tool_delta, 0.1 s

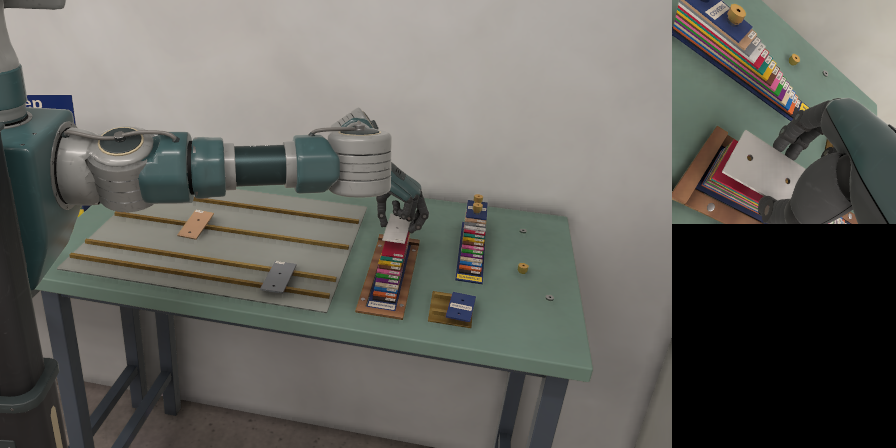R 162 689 1282, 0 100 -1, 98 0 -21, 43, tips 14 16 124, 23 74 125, 6 74 125, -9 40 64, -21 39 57. Base. Camera 768, 2 48 88, 100 -4 0

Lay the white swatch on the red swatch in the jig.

R500500502500500500496t500502500i500499500m500499500r500500500l500500500 B500500500
